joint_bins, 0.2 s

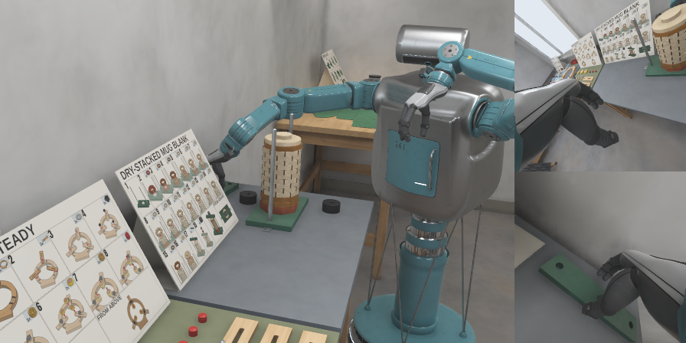R joints 99 26 -100 50 -123 81 -85, 699 -354 43, 0 0 -100, 42 -91 0, 63, tips 15 8 125, 21 86 125, 4 86 125. L joints 139 53 -85 132 93 -93 79, 417 180 303, 0 0 -100, -100 0 0, 63, tips 15 -8 124, 21 -86 126, 5 -86 126. Torso joints 213. Base. Camera 1641 1019 652, -60 -73 -31, -78 63 4

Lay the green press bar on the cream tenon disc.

122 124 127 121 127 122 131 144 128 131 128 128 125 128 128 124 128 128 128 128 128 128 128 128 168 128 128 128 128 128 128 128 128 128 128 128 128 128
